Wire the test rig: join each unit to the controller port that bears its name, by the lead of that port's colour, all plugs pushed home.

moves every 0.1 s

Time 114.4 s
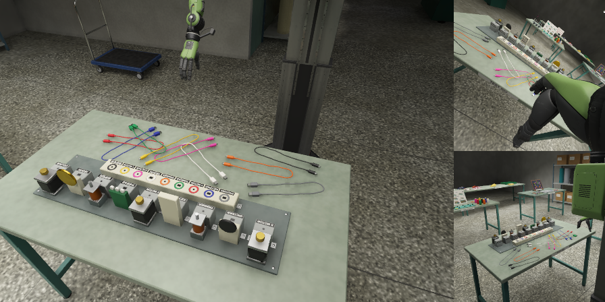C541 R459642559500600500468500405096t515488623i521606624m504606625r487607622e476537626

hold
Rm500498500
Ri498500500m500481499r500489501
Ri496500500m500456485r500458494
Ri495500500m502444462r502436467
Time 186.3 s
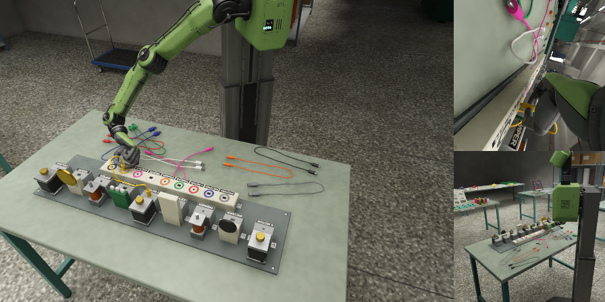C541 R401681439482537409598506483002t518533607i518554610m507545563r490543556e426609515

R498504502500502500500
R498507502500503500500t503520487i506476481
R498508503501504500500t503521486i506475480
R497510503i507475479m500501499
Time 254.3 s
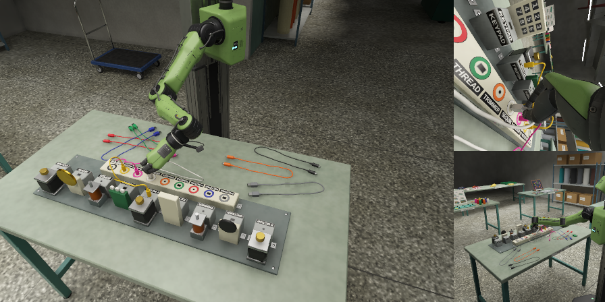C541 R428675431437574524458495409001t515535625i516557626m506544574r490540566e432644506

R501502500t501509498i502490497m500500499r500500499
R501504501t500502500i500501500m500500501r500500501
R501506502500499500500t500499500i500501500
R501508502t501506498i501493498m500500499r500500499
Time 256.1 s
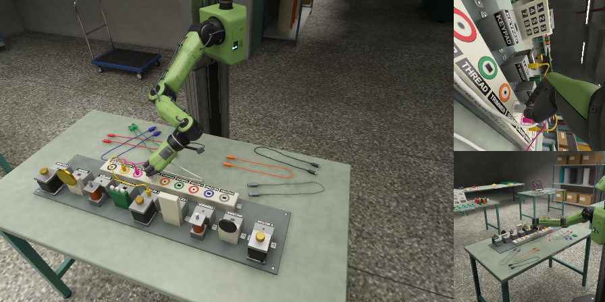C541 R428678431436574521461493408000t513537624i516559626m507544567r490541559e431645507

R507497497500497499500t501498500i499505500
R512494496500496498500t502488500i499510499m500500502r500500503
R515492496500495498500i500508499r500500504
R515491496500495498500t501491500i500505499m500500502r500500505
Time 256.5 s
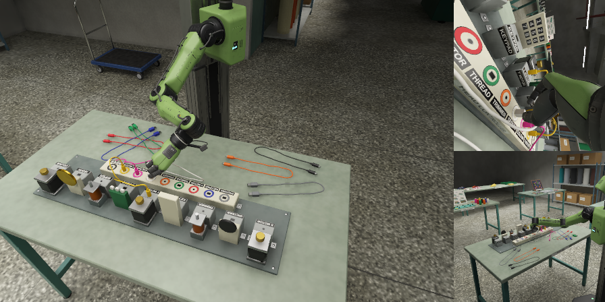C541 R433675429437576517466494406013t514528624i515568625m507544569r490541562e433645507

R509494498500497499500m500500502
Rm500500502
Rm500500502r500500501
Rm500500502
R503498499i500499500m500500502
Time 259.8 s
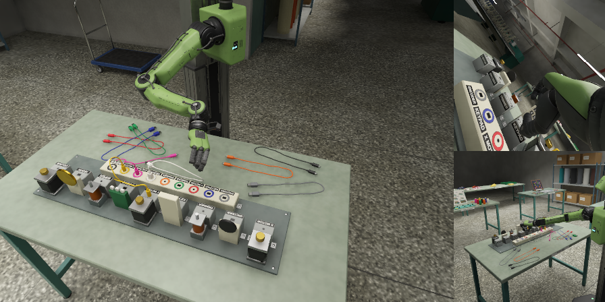C541 R475662416482577439532446422019t517523606i517570607m506544575r490541566e418633511

R526502503501476491500i500497500
R524503506503477491500t500499500
R521503508506478492500t500502500
R518503511509478492500t501504500
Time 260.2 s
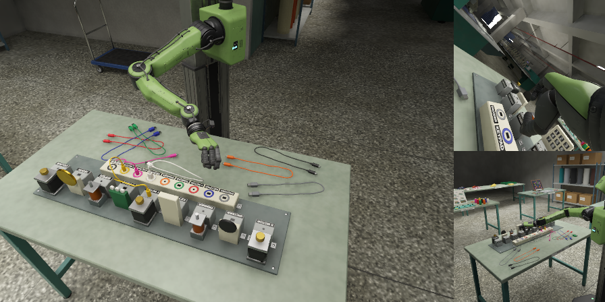C541 R487664418513580442550444434017t517524606i517568608m506543575r490541566e414621509

R515504514511479493500t500502499i500497499m500500499
R511507517513480494500t500502500i500499500m501500500
R507509521515481494500t500502499i500497499m500500499
R503512525519482495500t500501501i500501501m500500501
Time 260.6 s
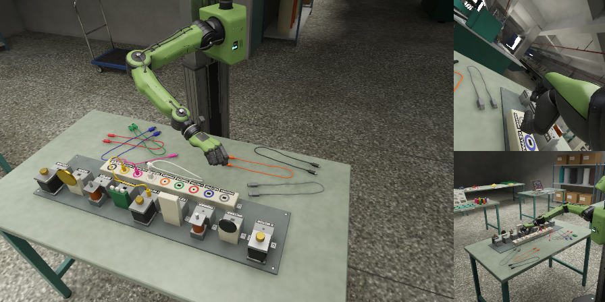C541 R493667426536587465564450441013t517527606i517566607m506543574r490541566e415610507

R498514530522484497500i500501500
R493518534525485498500t500499501
R489521537526487500500
R484524540528490502500
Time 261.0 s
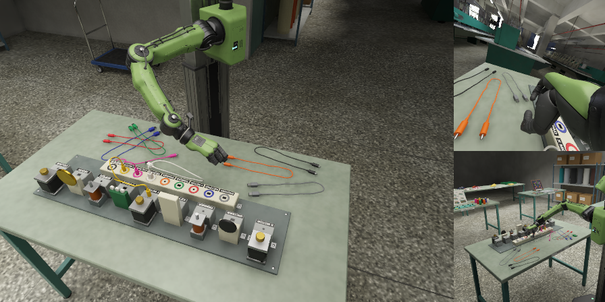C541 R490675442542591506575469442013t517527607i517567607m506543575r490541566e418603504

R481525541528493504500
R482522536524496505500
R485516528519498504500
R491509516511499503500
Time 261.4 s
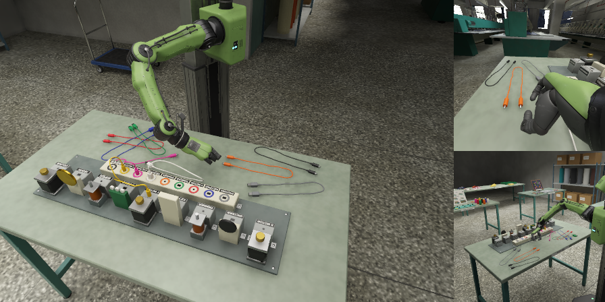C541 R482684459536584541580495440013t517527607i517567607m506543575r490541566e420601502

hold
hold
hold
hold
B500500499
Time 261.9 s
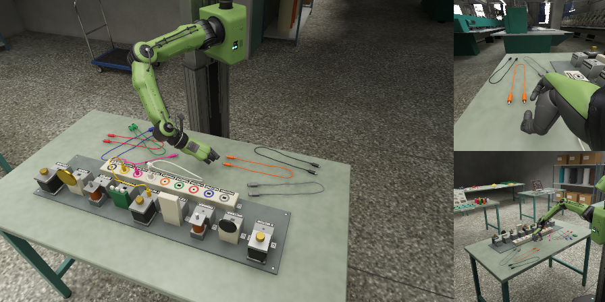C541 R482685460534583544580498441013t517527607i517567607m506543575r490541566e421601502

B500500491
B500500475
R499500500 B500500457
B500500443
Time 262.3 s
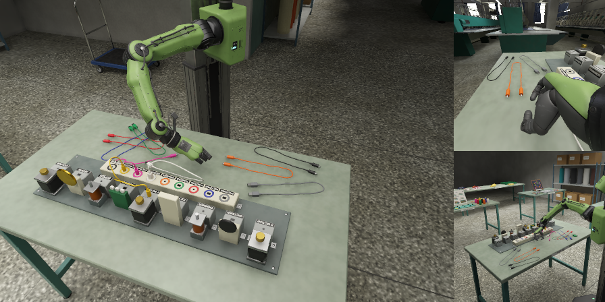C541 R471685461537583541576498435013t517527607i517567607m506543575r490541566e414601506

R498500501500500499500 B500500436
B500500436
B500500441
B500500451
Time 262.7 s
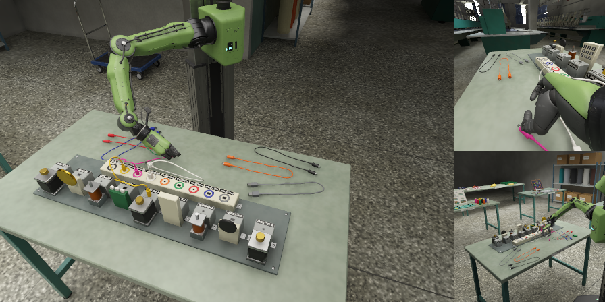C541 R443685467545583533563497422013t517527607i517567607m506543575r490541566e395601523

B500500464
B500500482
R502500499
hold
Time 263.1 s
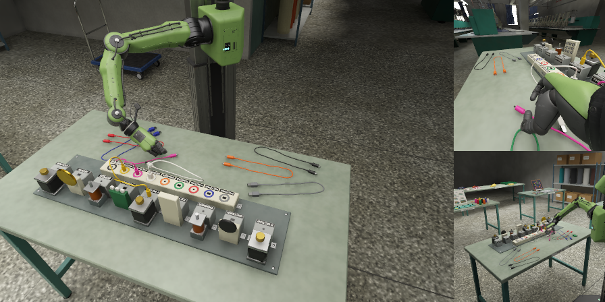C541 R433685471547583530557497418013t517527607i517567607m506543575r490541566e389601530

hold
hold
hold
R503504501501505498500
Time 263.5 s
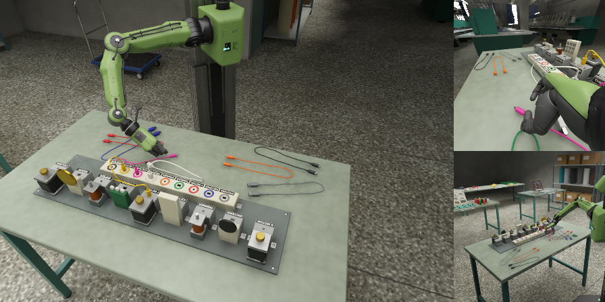C541 R433685471547583530557497418013t517527607i517567607m506543575r490541566e389601529

R506508502502509496500
R507510503502511494500
R507510503502512494500
R507509502502512494500
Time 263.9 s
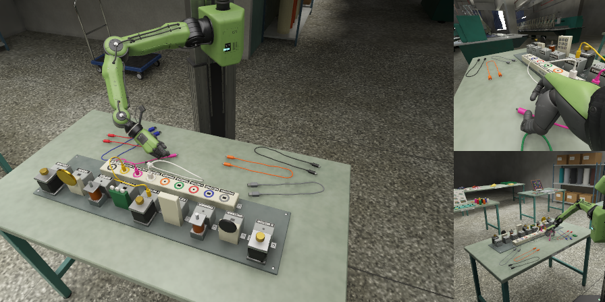C541 R436689471557578525544496410013t517527607i517567607m506543575r490541566e386607534

R508509503501511496500
R509511503499507502500
R509513503497503508500
R507514501496501511500
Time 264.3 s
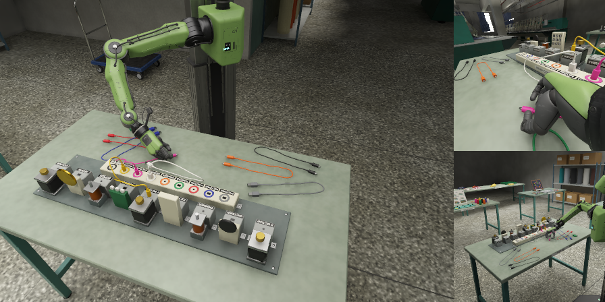C541 R440694472558579517534496406013t517527607i517567607m506543575r490541566e384610537

R504512500496500512500
R501508500497500509500
R500504500497500506500
R500502501
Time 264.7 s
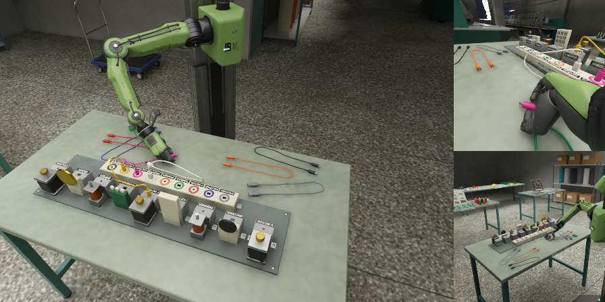C541 R440698472548587513534496406013t517527607i517567607m506543575r490541566e385608536

hold
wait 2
Rt500505500i500495500
hold
hold
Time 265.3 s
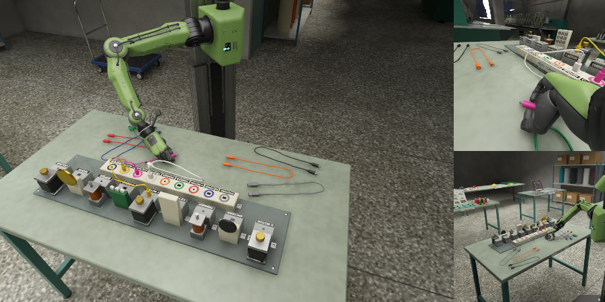C541 R440698472546588513534495406009t518530606i518564608m506543575r490541566e385608535

Ri501495500
Ri501495500
Rt500501500
Rt499502500i500495500
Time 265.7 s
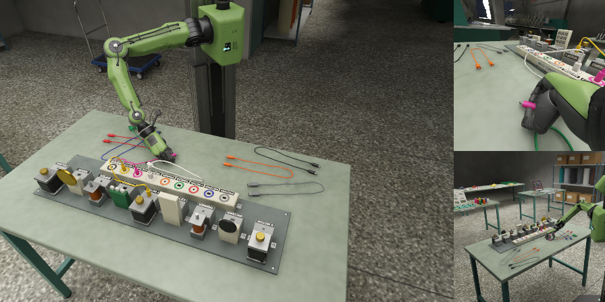C541 R440698472546588513534495406004t518532606i519559608m506543575r490541566e385608536

Rt500499500i500499500
Rt500502499i500496498m500500498r500500499
Rt500506498i501494497m500500497r500500497
Rt500505499i501495498m500500497
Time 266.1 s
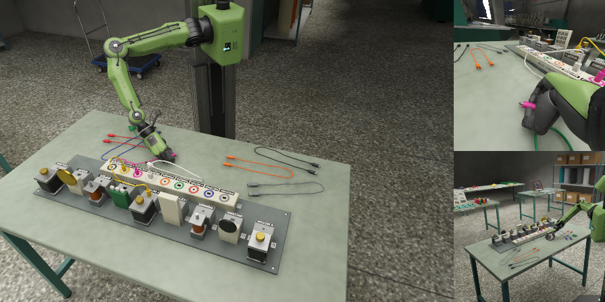C541 R440698472546588512534495406003t518532606i518558608m506543574r490541565e385608536

Rt500503499i500497499m500500497r500500497
Rm500500497r500500497
Rm500500497
Rm500500497r500501498
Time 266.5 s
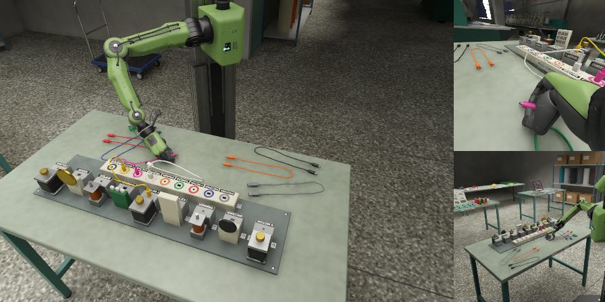C541 R440698472546588512534495406002t518533606i518558608m506543569r490541561e385608536

R500497499501498499500t500504498i501495497r500501498
R500491499503496496500t500507497i501493496m500500497r500501498
R499482498505492493500i502492496m500500497r500501497
R497474497506489491500
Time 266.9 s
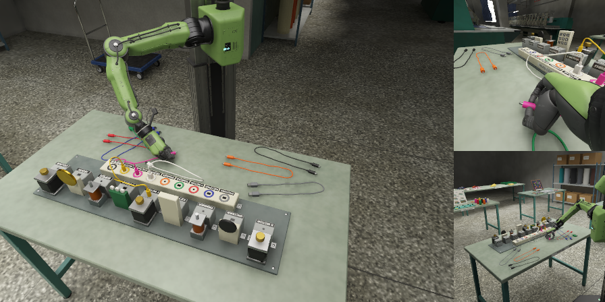C541 R440694472550584519540497408001t517534606i518557608m506543566r490542558e386606534

R490470497502486492500t501507497m500501498r500501498
R480471497496482494500
R470471496489481496500t502508496m500501498
R462471497485481496500t502510495i501491495
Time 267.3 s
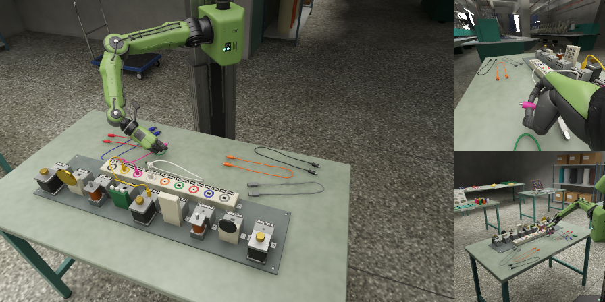C541 R432681470552581527560488421002t517534606i520557608m506544564r490543556e387603532

R455472497481482497500t502512494i501489494m500501499r500500499
R448472496478484500500t502513493i502488493
R445474495475487502500t502515492i502486492
R443477494474492504500t502516491i503485491
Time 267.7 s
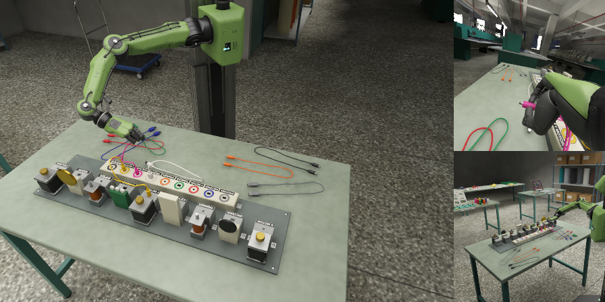C541 R410669468547587511576466445002t518534606i518557608m506545563r490543556e386605533

R443481493473496507500
R445486491473499510500
R448490490473502512500
R452493488474504513500
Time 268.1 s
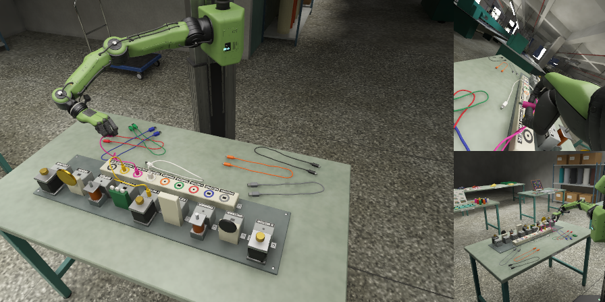C541 R385663462535590476583458463002t518534606i519557608m506545563r490543556e385608536

R456496486475506515500
R458498484476507516500t502514492i502487492
R460500482477508517500t502512494i502489494
R461502480479510519500t501508496i501493496m500500499r500501500
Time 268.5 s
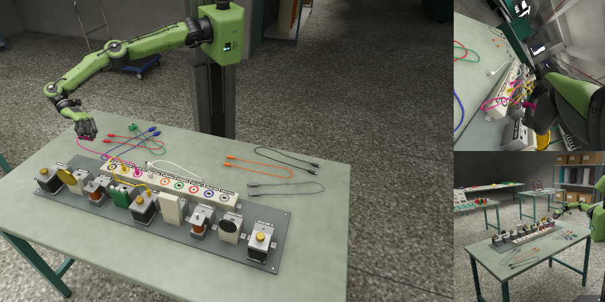C541 R366661454511581442589466469002t518534606i520557608m506545563r490543556e384612538

R462503478480511520500i500492496
R465504477482512520500
R466504475484514520500t502510495i500491495
R467503474486516521500t502512494i501489494m500500501
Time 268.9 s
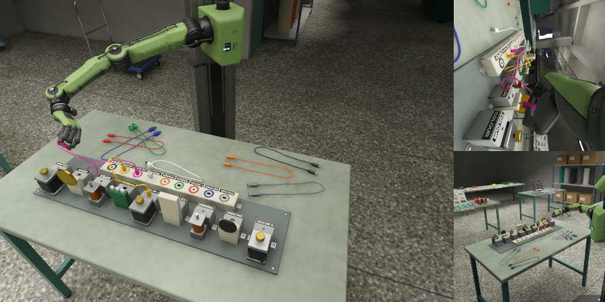C541 R349662444477560424590483460002t518534606i519557608m506545562r490544556e384617539

R471502477488516519500t503513493i502488493
R478501483492514516500t503515491i503487492
R486501490495510511500t502516490i503486491
R494500496498505505500
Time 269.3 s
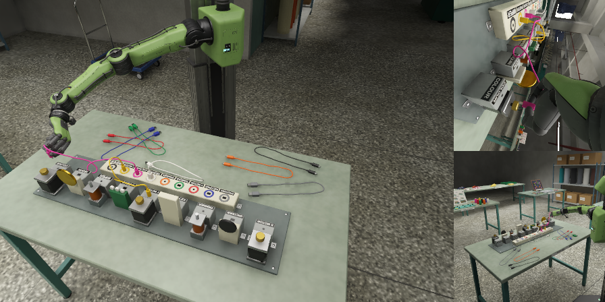C541 R338662437450542424583497444002t518534606i518557608m506545563r490544556e385620539

R499500499t502514492i503487492
Rt501510495i501491495m500500499
Rt501507497i501493497
R502506498500502500500
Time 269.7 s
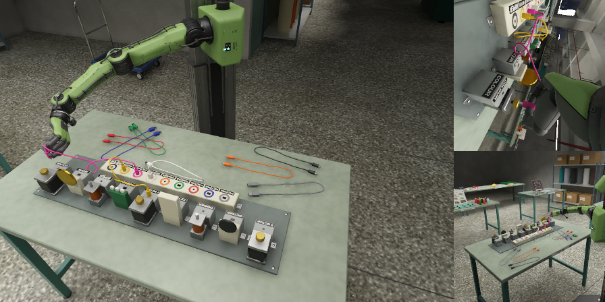C541 R337662436448541425582498443002t518534606i518557608m506545562r490544556e385620539

R506518496501506500500
R508524495502508499500m500500501
R505520497501507499500
R501511500500504500500
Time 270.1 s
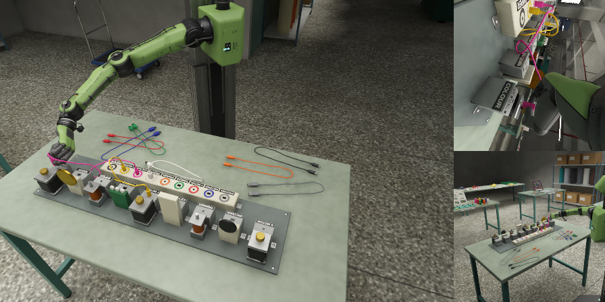C541 R339670435442543431576498435002t518534606i518557608m506545563r490544556e385624540

R501505501500502500500
R501502500
hold
hold
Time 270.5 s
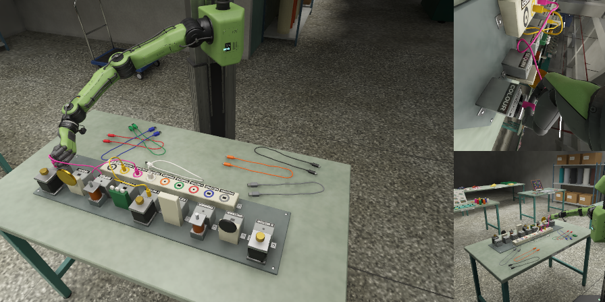C541 R339672435441543432575498434002t518534606i518557608m506545563r490544556e385625540

hold
R500500500500501500500
R499502501501502500500
R499504501501502500500
R500504501500502500500
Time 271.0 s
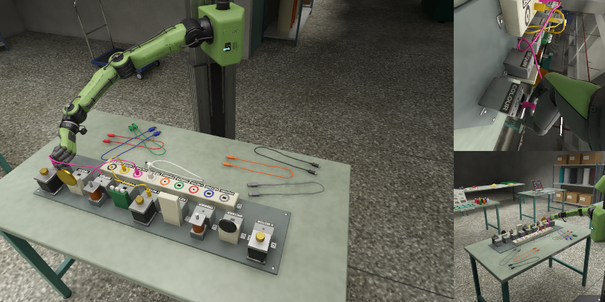C541 R339673435439543434573499432002t518534606i518557608m506545563r490544556e385625540

R500504500500502500500
R500505500500502500500
Rt501508496i501492496
Rt502510495i502491495
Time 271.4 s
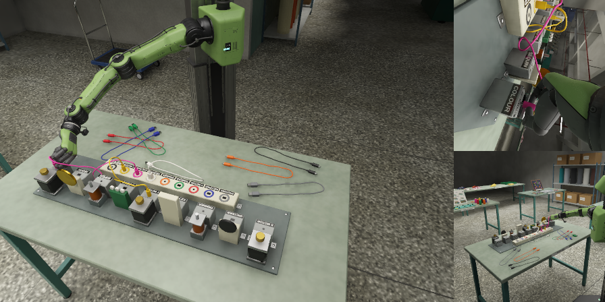C541 R339674435437543435572499430002t518534606i518557608m506545563r490544556e386626540

Rt502512494i502489494
Rt502513493i502488493
R500503501t503517490i504485490r500499500
R499506501500501500500t504521487i504480486
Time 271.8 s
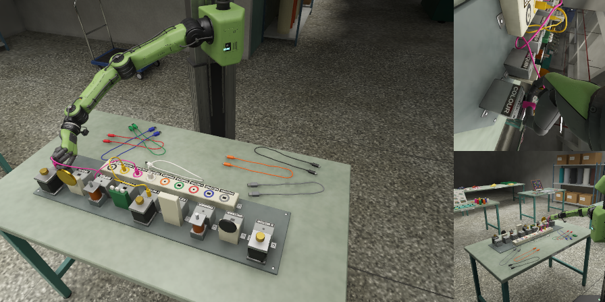C541 R339674435438543435572499430002t517535606i521557609m506545563r490543556e386626540

R498508502500502500500t504521486i500479483
R499508502500502500500t505522486i504479485
R499510502501502500500
R499512502501502500500
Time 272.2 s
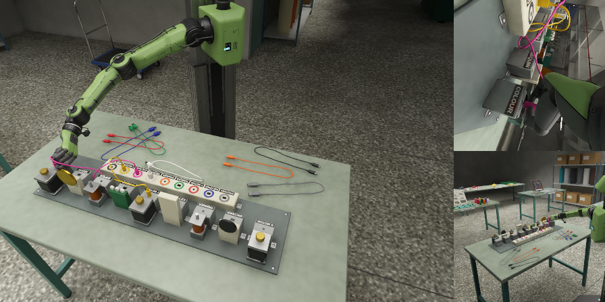C541 R339675436436543437570499428001t516535605i518557608m506545563r490543556e386627541

R498513502
R498515503500501500500
R498513503500502500500
R498513503
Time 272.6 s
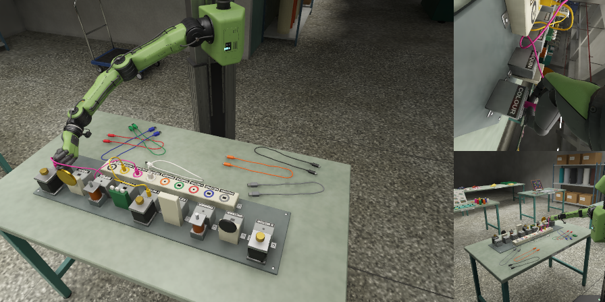C541 R339676436434542438568499427001t515536605i518558608m506545563r490543556e386628541

R498512503
R498508501501499500500
R499503500501498500500
R499502500
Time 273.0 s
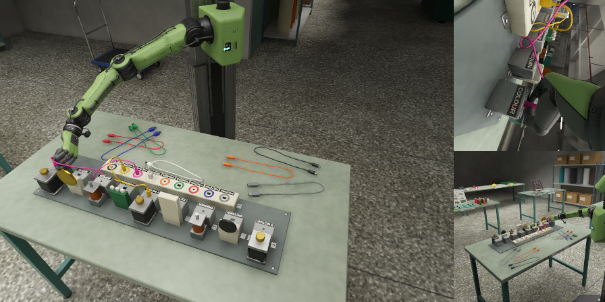C541 R339676436435543437570499428001t516535605i518557608m506545563r490543556e386628541

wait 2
R499502500t502512494i502488493
R498501499500501500500t499500500i500499500
R498501499500502500500t500498500i500501500
Rt500497500i500503500
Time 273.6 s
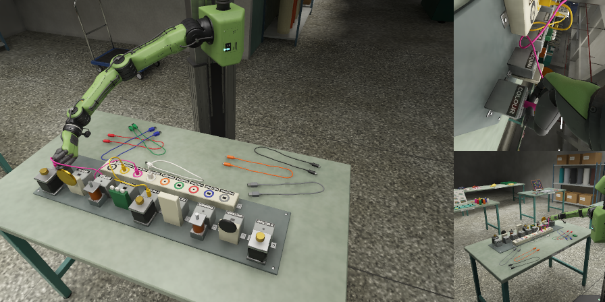C541 R339676436435543437569499428002t516535606i518558608m506545563r490543556e386628541

R500500500500498500500t500496501i500503500
R502498503501494500500t500493501i499507500m500499503r500499502
R506495507501489499500t501494501i499507500m500499506r500499505
R509493510501484499500t501498500i499504499r500499505
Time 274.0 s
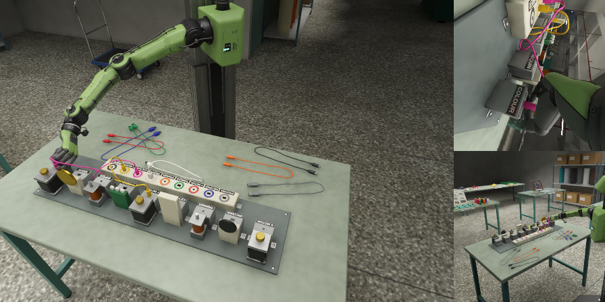C541 R340676436441544433575499434012t516528606i518565608m506544566r490542557e385626541

R511492512500482499500m500500506r500499505
R511493511500483498500i500499500m500500505r500499505
R508494507500490499500m500499505r500499505
Rm500500502
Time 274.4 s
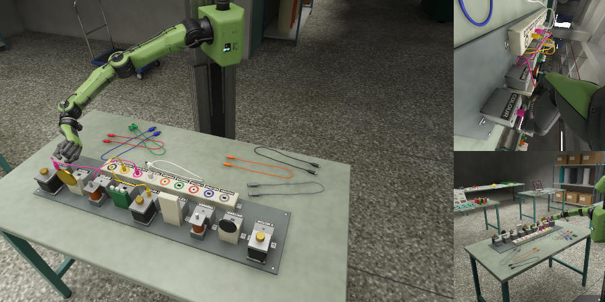C541 R345673440458545421588498452012t517528606i517566608m506544572r490541564e385624541

Rm500500502
hold
R500499501500499499500
R501495504500496498500
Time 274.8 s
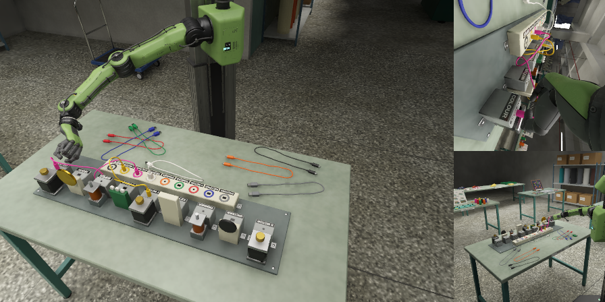C541 R345673440459545421588498452011t517528606i517566608m506544574r490540566e385624541

R503491507501494497500
R504489509502492497500
R503490509502493497500
R502493506501496498500
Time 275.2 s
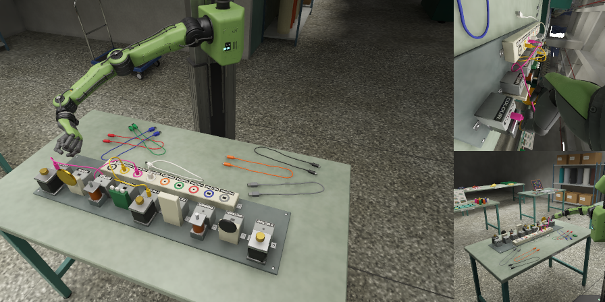C541 R346669444469548418592495461011t517528606i517566608m506544574r490540566e384621540

R501498502500498499500
hold
hold
R501492506501496497500
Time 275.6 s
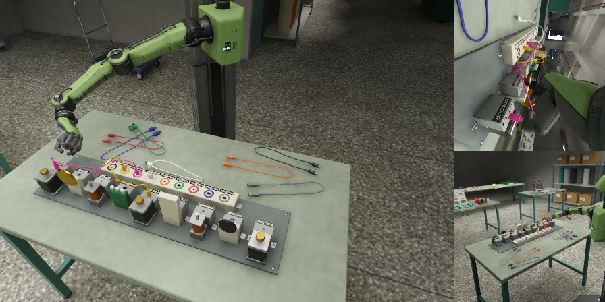C541 R347668444470549418593494463011t517528606i517566608m506544574r490540566e384621540

R503484513501492495500
R504480517501490495500
R505482516501490496500
R503489510501494498500
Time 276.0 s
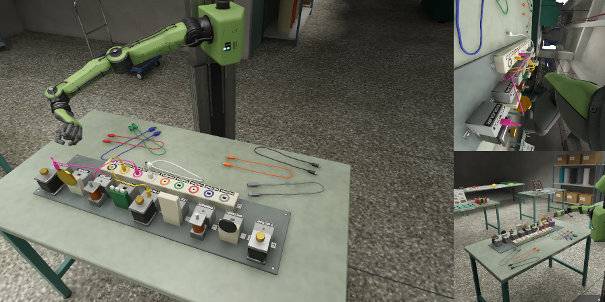C541 R349661450485551416596488475011t517528606i517566608m506544574r490540566e384618539

R501496504
hold
hold
R501500500
Rt501497504i499504505
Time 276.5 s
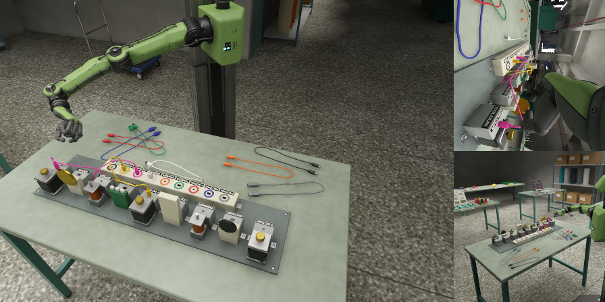C541 R349660451486552416596488477011t517528606i517566608m506544574r490540566e384618539

Rt501487514i498516515
R500500500500500500500t501472518i497531516
Rt499465512i499534509
Rt498472504
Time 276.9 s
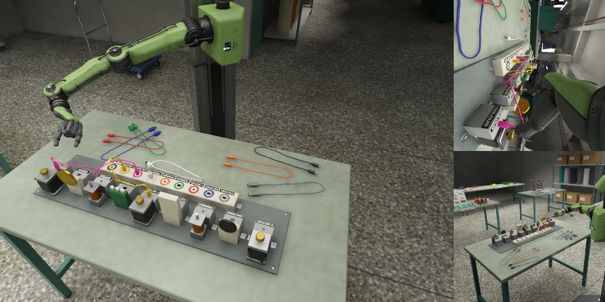C541 R349660451486552416596488477059t518498624i514600625m506544574r490540566e384618539

Rt497485499i501510499
Rt498494499
hold
R503500500501499499500t500504501i500497501
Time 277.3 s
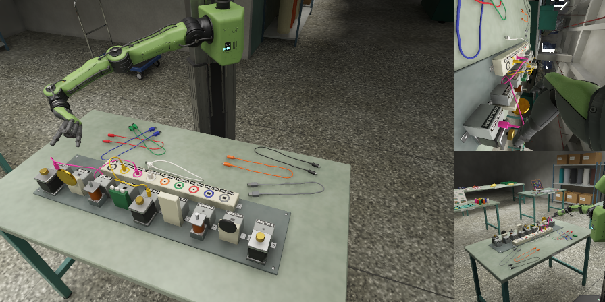C541 R349660451487552416596487477071t515488623i515604624m506544574r490540566e384618539

R513500502504495496500t500504501i500495501
R524500505509491494500t500507501i500495501
R535502508514487491500t500507500i500496500
R544504511517485489500i500500499
